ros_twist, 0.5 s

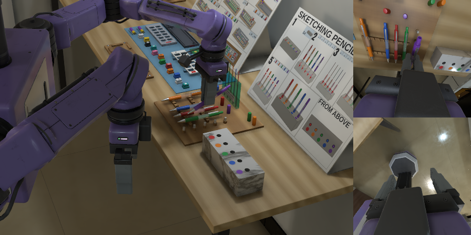R 341 -202 246, 0 0 -100, 0 -100 0, 94. L 510 299 93, -3 -7 -100, 41 -91 5, 11. Base. Camera 442 -1065 953, -1 83 -56, 100 2 2

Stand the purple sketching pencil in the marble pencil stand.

right_twist: {linear: {x: 0.000, y: 0.000, z: 0.000}, angular: {x: 0.00, y: 0.00, z: 0.00}}
right_gripper: {position: 0.094}
left_twist: {linear: {x: 0.088, y: -0.196, z: 0.064}, angular: {x: 0.23, y: -0.69, z: -0.05}}
left_gripper: {position: 0.000}
cmd_vel: {linear: {x: 0.000, y: 0.000}, angular: {z: 0.000}}
